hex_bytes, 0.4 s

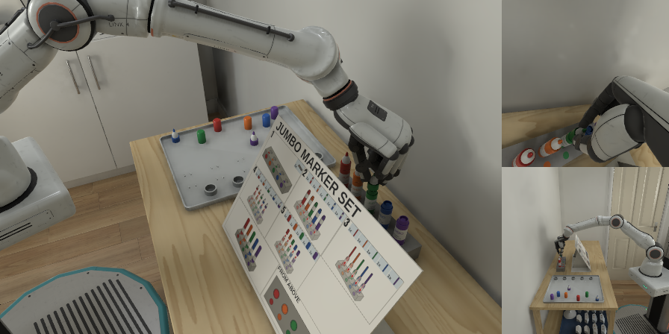R 224 568 638, 1 100 -2, 92 -1 -38, 3, tips 23 48 177, 23 82 178, 9 64 89, -14 61 80, -31 59 72. Base. Camera 715, -4 64 77, 100 6 0

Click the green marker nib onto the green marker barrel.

7FE803859800800800FFF800800800800800800800800800800800800800800800800800800
